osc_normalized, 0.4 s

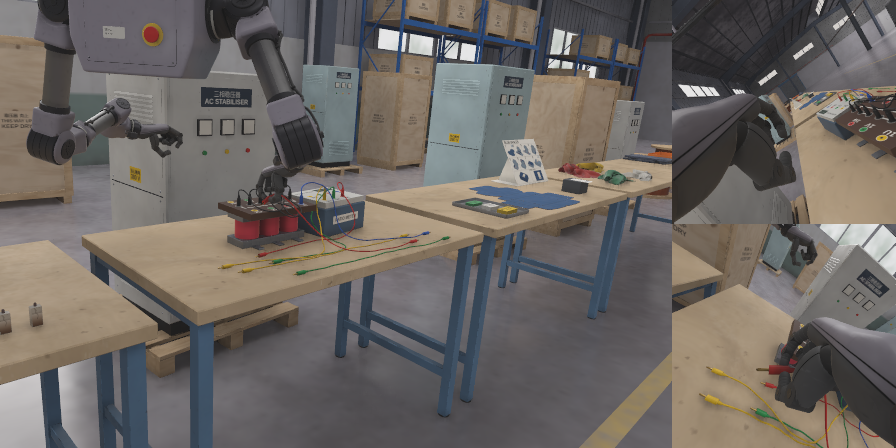R 256 -226 202, 2 16 -99, 65 74 13, 0, tips 14 35 108, 22 55 109, 5 45 63, -12 43 56, -28 40 51. L 512 172 285, 43 -43 -80, -61 51 -60, 10, tips 15 -29 108, 22 -64 109, 5 -44 75, -11 -40 66, -27 -37 59. Base. Camera -1229 -610 552, 96 12 -26, 14 -99 7

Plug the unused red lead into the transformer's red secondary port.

[0.511, 0.007, 0.237, -0.135, -0.472, 0.206, 1.00, -0.005, -0.019, 0.007, 0.000, 0.017, 0.007, 0.000, 0.000, 0.000, 0.000, 0.000, 0.000, 0.000, 0.000, 0.000, 0.000, 0.000, 0.000, 0.000, 0.000, 0.000, 0.79, 0.000, 0.000, 0.000, 0.000, 0.000, 0.000, 0.000, 0.000, 0.000, 0.000, 0.000, 0.000, 0.000, 0.000, 0.000, 0.000, 0.000, 0.000]
